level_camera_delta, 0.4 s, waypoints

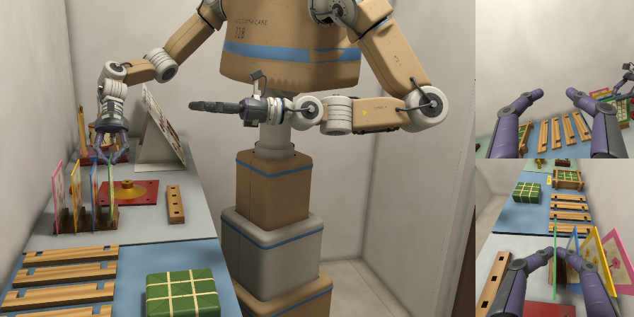R -334 381 1083, 13 65 -75, -98 -4 -20, 0, tips 0 -7 146, 0 7 146. L -83 187 879, -99 -8 -13, -15 24 96, 36, tips 0 26 145, 0 -26 147. Base. Camera 1341, 1 32 95, 100 -2 0

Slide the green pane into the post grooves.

R487453541500500500500t500515492i500477487 L500500500t500500500i500500500 B500500500
